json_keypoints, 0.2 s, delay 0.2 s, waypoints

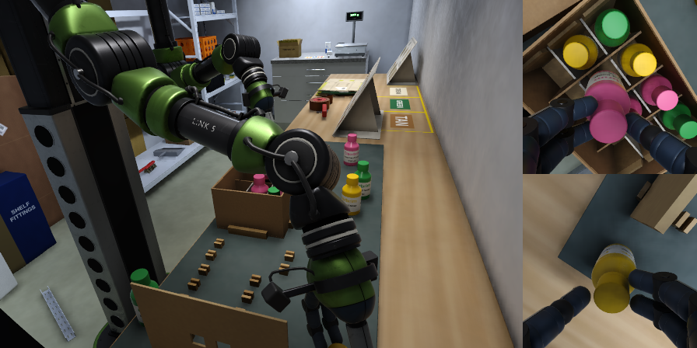R 715 -439 118, 5 -7 -100, -64 76 -9, 31, tips 0 -25 146, 12 24 147, -12 24 146. L 460 33 195, 5 -2 -100, 74 -67 5, 20, tips 0 19 145, 12 -18 147, -12 -18 147. Base. Camera 734 -699 496, -33 83 -45, 94 33 -7
{"right": {"points": [709.3, -431.1, 237.4, 731.9, -459.0, 120.1, 699.0, -419.9, 115.6], "thumb": [0.0, -24.8, 145.8], "index": [11.5, 23.6, 146.8], "middle": [-11.5, 23.7, 146.4]}, "left": {"points": [454.4, 36.1, 315.3, 475.0, 20.0, 196.5, 445.6, 46.6, 194.5], "thumb": [0.0, 18.9, 144.7], "index": [11.5, -18.4, 146.8], "middle": [-11.5, -17.6, 146.6]}, "base": [0.0, 0.0, 0.000]}

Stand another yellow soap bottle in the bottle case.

{"right": {"points": [709.1, -430.8, 234.5, 731.7, -458.5, 117.3, 699.7, -420.5, 112.7], "thumb": [0.0, -24.7, 145.8], "index": [11.5, 22.8, 146.7], "middle": [-11.5, 22.0, 146.2]}, "left": {"points": [457.1, 36.4, 252.2, 470.5, 24.6, 132.9, 452.0, 41.0, 131.8], "thumb": [0.0, 4.8, 139.7], "index": [11.5, -4.9, 141.9], "middle": [-11.5, -5.3, 142.0]}, "base": [0.1, -0.8, -0.001]}
